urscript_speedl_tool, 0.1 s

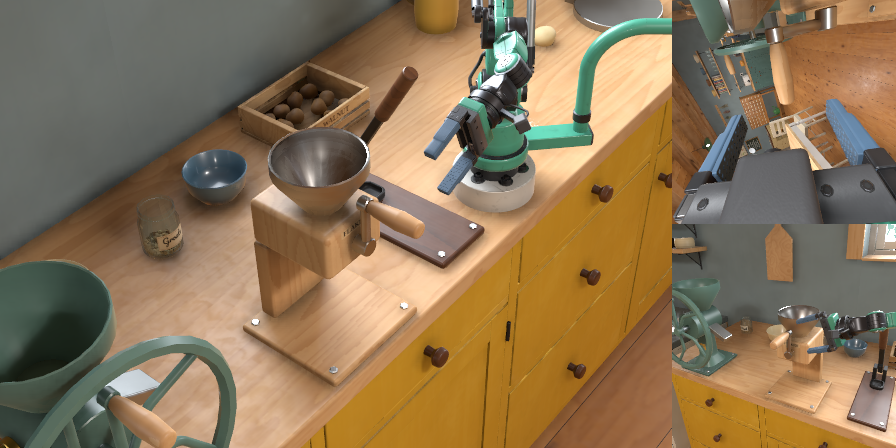R 100 885 1154, -60 37 -71, 24 93 28, 76. Camera 2075, -3 65 76, 100 5 0

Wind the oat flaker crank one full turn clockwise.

halt
